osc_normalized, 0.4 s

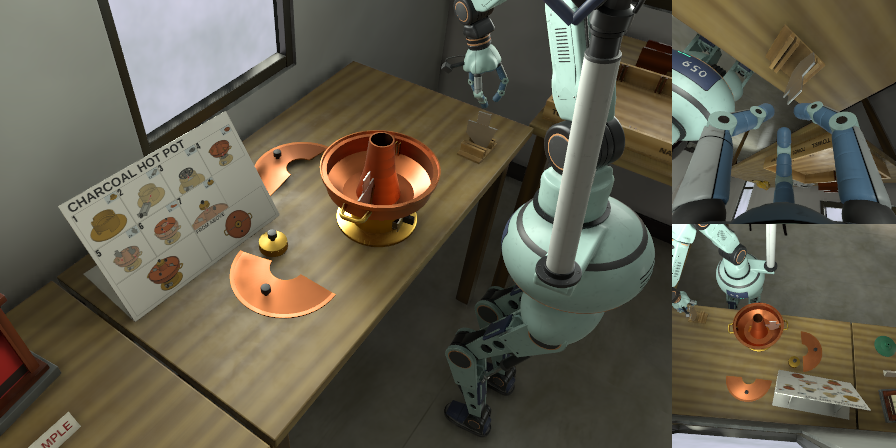R 278 -217 1006, -32 -3 -95, 12 -99 -1, 27, tips 0 -21 147, 19 11 147, -19 11 147. Base. Camera -180 1103 1888, 41 -57 -71, -81 -59 0

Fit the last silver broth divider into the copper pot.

[0.001, -0.054, -0.025, -0.009, 0.015, -0.047, 0.61, 0.000, 0.000, 0.000, 0.000, 0.000, 0.000, 0.000, 0.000, 0.000, 0.000, 0.000, 0.000]
